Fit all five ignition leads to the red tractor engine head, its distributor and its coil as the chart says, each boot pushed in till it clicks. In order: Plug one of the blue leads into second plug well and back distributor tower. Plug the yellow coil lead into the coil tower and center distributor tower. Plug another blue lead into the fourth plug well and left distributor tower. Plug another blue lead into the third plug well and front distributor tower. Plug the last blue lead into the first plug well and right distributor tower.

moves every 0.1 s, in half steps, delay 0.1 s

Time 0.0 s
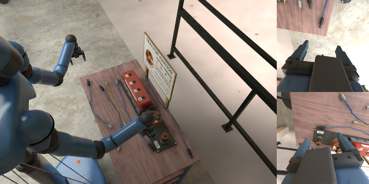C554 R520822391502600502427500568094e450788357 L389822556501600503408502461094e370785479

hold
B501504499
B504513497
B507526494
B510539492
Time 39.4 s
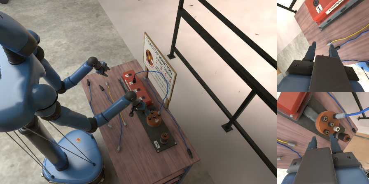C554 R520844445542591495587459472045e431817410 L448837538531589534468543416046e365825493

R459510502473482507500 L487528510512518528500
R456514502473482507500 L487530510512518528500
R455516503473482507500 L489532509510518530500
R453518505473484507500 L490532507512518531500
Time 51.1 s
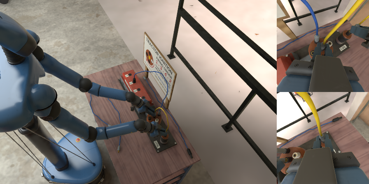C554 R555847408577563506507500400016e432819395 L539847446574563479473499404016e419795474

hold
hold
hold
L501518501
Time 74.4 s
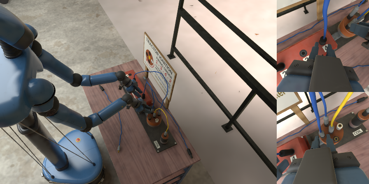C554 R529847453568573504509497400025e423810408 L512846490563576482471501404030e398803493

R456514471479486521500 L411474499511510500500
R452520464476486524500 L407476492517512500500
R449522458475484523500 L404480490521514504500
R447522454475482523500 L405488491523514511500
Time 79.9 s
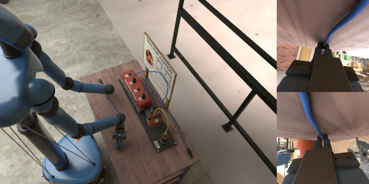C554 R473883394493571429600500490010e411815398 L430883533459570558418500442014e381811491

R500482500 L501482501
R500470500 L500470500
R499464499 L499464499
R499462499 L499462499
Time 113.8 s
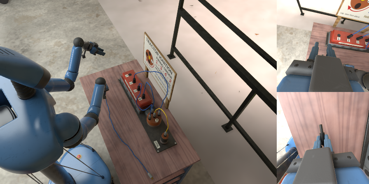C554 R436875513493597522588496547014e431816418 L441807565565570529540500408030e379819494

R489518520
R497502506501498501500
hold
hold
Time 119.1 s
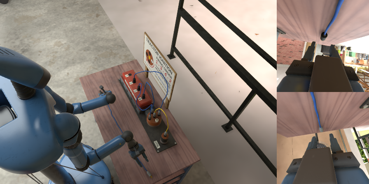C554 R518868360546571446580494560045e420839357 L436872512461564566414500449050e382835450

R525518463484504499500
R514516480492502500500
R506512491
R503508497497500500500
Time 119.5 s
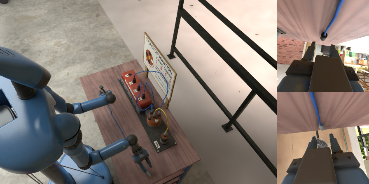C554 R523871353544565438581500559045e424839359 L436872512461564566414500449050e382835450

hold
hold
hold
R501504496501500499489 L497504506500500500488
R504510490 L493510510
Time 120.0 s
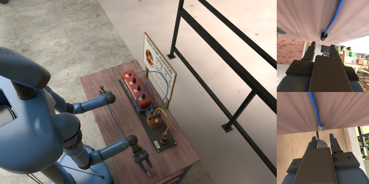C554 R524872353545564438581501559045e424839359 L436872512461564566414500449050e382835450

R510518484 L489516517500502500500
R513524481 L487522521
R511528483501500499500 L490528518500502500500
R508528489 L493528513
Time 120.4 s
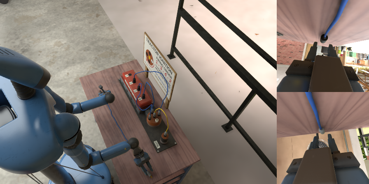C554 R526877350545564438581500558034e424839359 L433876516462564567413500450038e380835451

R503526494 L496526507
R500520497 L499522501
R499514499 L500514500
R500508500 L500508500
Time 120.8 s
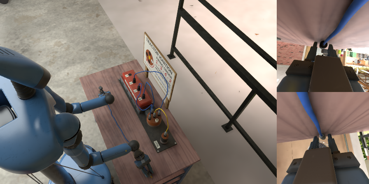C554 R527882348545564438581499558034e425839359 L432882518462564567413500450038e380835451

hold
hold
R500504500500500500466 L500502500500500500462
hold
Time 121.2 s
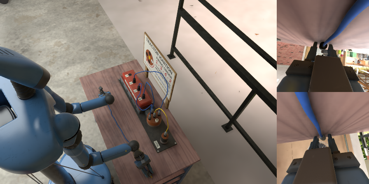C554 R527882348545564438581499558034e425839359 L432882518462564567413500451038e380835451

hold
hold
hold
hold
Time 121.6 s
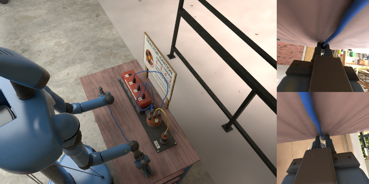C554 R526882348545564438581500558017e424839359 L432882517462564567413500450015e380835451

R504504501501500501500 L503502503500502500500
hold
R506502503 L503500503
R506496503 L503494503
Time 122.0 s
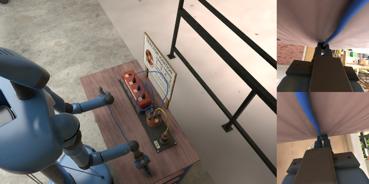C554 R526882348544564438581500558010e425839359 L432882517462564567413500451014e380835451

R506490503 L503488503
R501476501 L501476501
R499466499 L499466499
R499462499 L497462497
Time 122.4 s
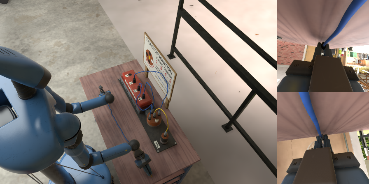C554 R527879349545565438581500559010e425839359 L433879518462564567413500451014e380836451

R499464499 L499464499
R500472500 L500472500
R500482500 L501482501
hold
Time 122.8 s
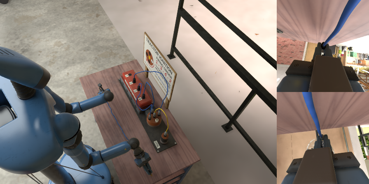C554 R526872348545565438581500559010e425839359 L432872517463564567413500451014e379836451

hold
hold
hold
hold
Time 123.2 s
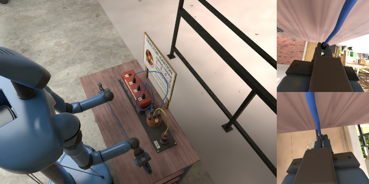C554 R526872348545564438581500558010e425839359 L433871517462564567413500451014e379836451

hold
hold
hold
hold
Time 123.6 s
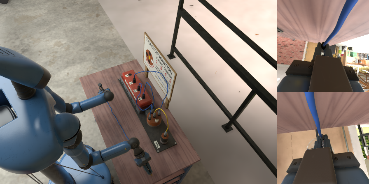C554 R526872348545564438581500558010e425839359 L433871518462564567413500451014e379836451

hold
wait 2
R500498500
R501496501504502499500 L500496500499498496500
R500494503508502497500 L500494500497496492500
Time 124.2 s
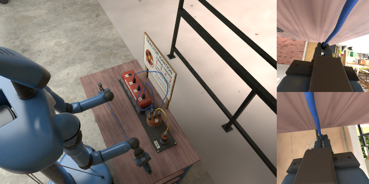C554 R526872349545565438581499558010e425839359 L433871517463564567413500451014e379836451

R497492509514504497500 L503490500494492486500
R496490516521506496500 L506486500493488479500
R496490521527506496500 L511482500493486473500
R493490527530506495500 L514480500491484472500
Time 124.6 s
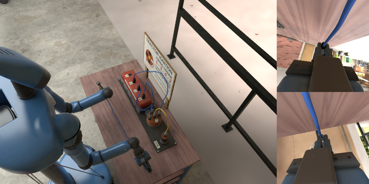C554 R526870351545571446583489555010e424839359 L434869517467572561417509445014e379836452

R493492533530508495500 L517478503490482470500
R492492537530508495500 L523478505490482470500
R492492543530510495500 L524478507490482470500
R492494548531510497500 L528476508490480470500
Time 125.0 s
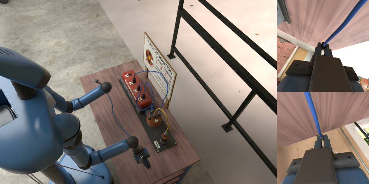C554 R524868359545580460586475545010e424839359 L438864518477582552429523433014e381835454

R493492552531510497500 L531474511491480472500
R493490555530510498500 L534472511491480472500
R495490559530510498500 L535472512491478472500
R498488562530510498500 L538472515493478473500
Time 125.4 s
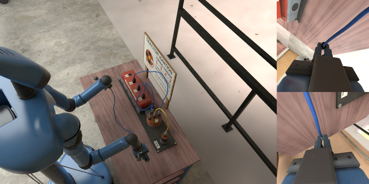C554 R523866371544587476588464531010e425839359 L445858521489590543447531421014e385833458

R499486564531510500500 L541472518493478473500
R502484566530510501500 L543472519491478472500
R503482568530512501500 L544472521493478473500
R505480569531512503500 L545472522493478473500
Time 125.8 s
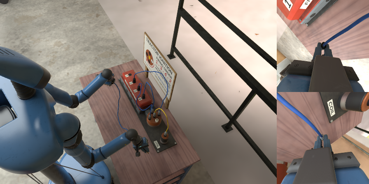C554 R523863385543590493590459515010e428839361 L454852525501593537469535412014e391829464

R508478569530510504500 L547470524493478473500
R512474568530510504500 L548470525493476473500
R515472568530512504500 L548472528493476473500
R518470568530512504500 L548472528493478473500
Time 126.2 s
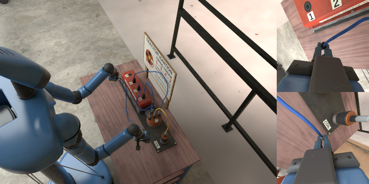C554 R525858401540591510591460497010e435838364 L465846530514593533493534406014e396825470

R520466568528512505500 L548474528493478473500
R523464565530512507500 L547476529493476473500
R526464562530512507500 L547476529493476473500
R527464558528510508500 L547478529493478473500
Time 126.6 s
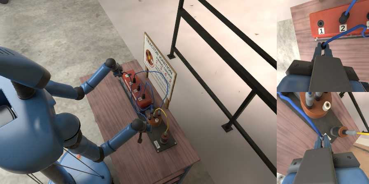C554 R530850416538589526592467480010e443836368 L476841537527591531516528405014e401820475

R530462555530510510500 L544482526493478473500
R532464551528512511500 L541484526493476473500
R530468546527512512500 L537488525493476473500
R530474541527510512500 L536492524494478472500
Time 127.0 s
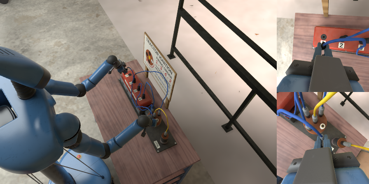C554 R536843428534584542592480466010e453833373 L486837543539586532538517409014e404816479

R527482535526510511500 L528498520494480472500
R520492528524510513500 L523502517494482475500
R514504520520506511500 L514510511496486479500
R509512511514504508500 L510516507497490483500
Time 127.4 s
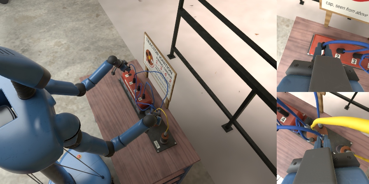C554 R542840435529579555590497457010e459830375 L492837548550579535553504415014e403816480

R503516506507504504500 L506516503
R501516501503502500500 L500514500500498497500
R500510500 L499510499
R500504500 L499506499
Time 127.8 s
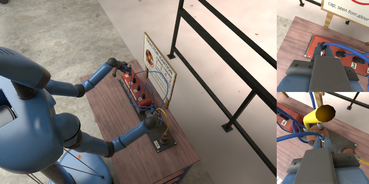C554 R543843436528576558589501455014e459831374 L493841548554576536556499417017e401818479

hold
L500500500
hold
hold
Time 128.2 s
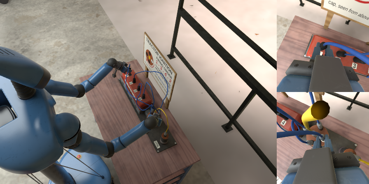C554 R543844437528576558589501455016e459831374 L493841548554576536556500417020e401818479

hold
hold
hold
R497502500 L500502500
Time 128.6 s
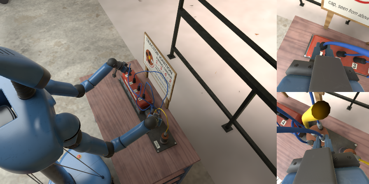C554 R543844437528576558589501455016e459831374 L493841548554576536556500417021e401818479

R497506500 L500506500
R497508500 L500508500
R497510500 L500508500
R499512499 L500510500
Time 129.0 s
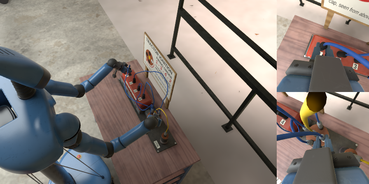C554 R542845437528576558589501455016e458831373 L493843549554576536556500417021e401818479

R500514500 L500510500499500501500
R500516500499500501500 L500510500
R499518501 L501510501
R499522501497500503500 L501510501
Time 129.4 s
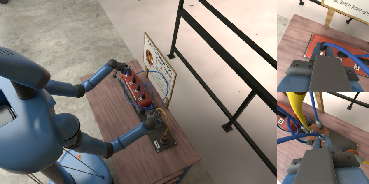C554 R542847437529576558589501455016e457831373 L493845549553577536556499417021e401818479

R501524501 L503510500499500501500
R501518501
hold
hold
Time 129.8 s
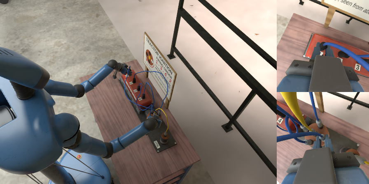C554 R542848437528576558589501455016e457831373 L493846548553577536556499417021e401818479

hold
R499526501494500503500
R499534501 L503504503
R499540501
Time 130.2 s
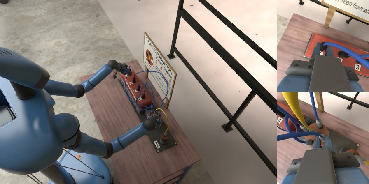C554 R542849437529576558589500455016e457831373 L493846548553577536556499417021e401818479

R500546503493500507500 L504504504
R500550503
R500546503492500509500 L507504504
hold
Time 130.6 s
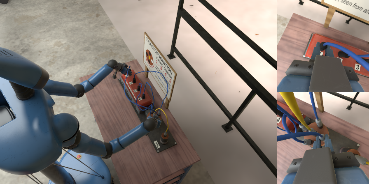C554 R542850437529576558589500455016e457832373 L493846549554577535556499417021e402818479

R500548503
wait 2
R500526500494500506500 L504516501
R500510500499500504500 L500528500
R501506501 L500536500
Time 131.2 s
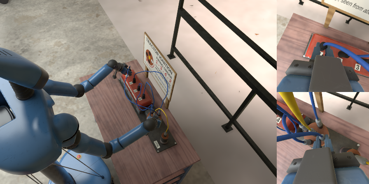C554 R542850437529576558589500455016e457832373 L493847549554577535556499417021e401818479

R500504503 L499544501499498504500
R501504504 L499544501497500506500
R503504506 L500552503496500507500
L500558503493500510500
